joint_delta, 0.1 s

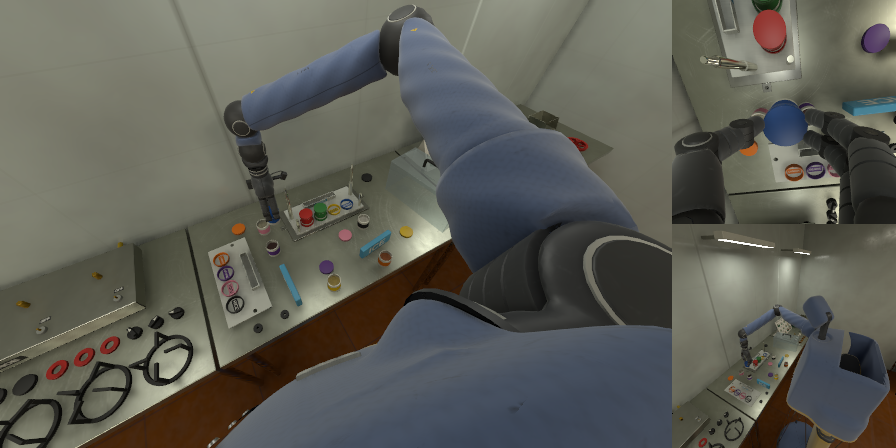R joints 96 29 -115 99 -67 2 -10, 770 -134 197, 0 1 -100, -98 20 0, 49, tips 0 -36 176, 15 35 178, -15 36 178. Torso joints 928. Base. Head -30 52. Camera 124 -43 886, 53 -31 -79, -50 -86 0

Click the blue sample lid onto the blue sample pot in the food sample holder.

R507548489528499494457485t500514497i500489498m500488497 B500500500 E501500
